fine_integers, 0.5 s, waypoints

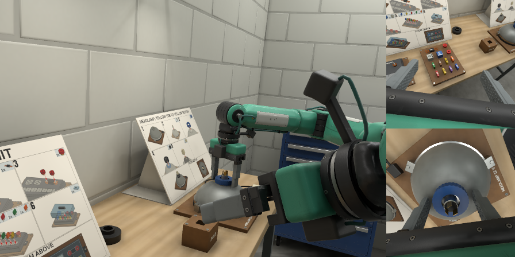R 487 -455 103, 0 -1 -100, -77 64 0, 74. L 453 191 288, 60 -62 -51, -74 -67 -6, 110. Base. Camera 487 578 446, 10 -98 -18, -99 -12 8
48667,-45461,10291,13333,-28396,64,7437,45289,19132,28818,22303,-10322,13095,11000,0,0,0

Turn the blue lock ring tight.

48663,-45526,10298,16962,-26382,45,7437,45294,19131,28821,22296,-10322,13108,11000,11,-4,-3
